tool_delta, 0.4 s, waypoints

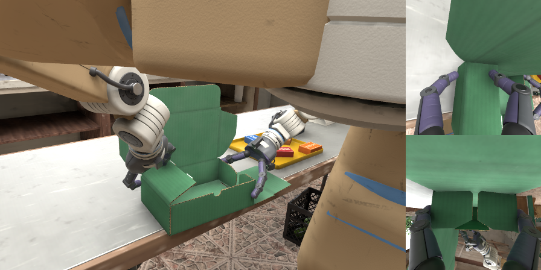R 88 347 662, -70 55 -46, 55 0 -83, 126, tips 0 -81 141, 0 85 139. L -106 290 580, -8 71 70, 69 -47 55, 58, tips 0 38 146, 0 -37 147. Base. Camera 1183, 1 32 95, 100 -4 0

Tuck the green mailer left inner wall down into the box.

R502500501t500499499i500499500 L497505510504504515501t500500499i500500500 B500500500
